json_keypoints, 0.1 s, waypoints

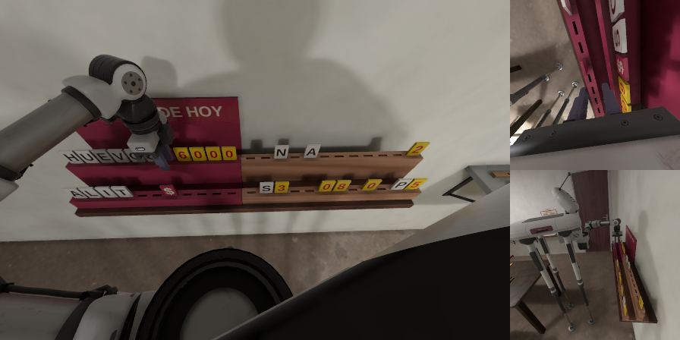R 636 59 1036, 0 0 -100, 93 -37 0, 26. Base. Head -23 52. Camera 239 -29 1427, 56 -24 -79, -39 -92 0
{"arm": {"points": [636.2, 59.5, 1156.4, 614.6, 67.5, 1036.4, 657.5, 50.6, 1036.4]}, "base": [0.0, 0.0, 0.000], "head": [-0.400, 0.911]}

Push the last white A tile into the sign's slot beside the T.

{"arm": {"points": [629.2, 31.1, 1158.2, 607.5, 37.8, 1038.1, 650.4, 20.8, 1038.3]}, "base": [0.2, 0.4, 0.000], "head": [-0.383, 0.908]}
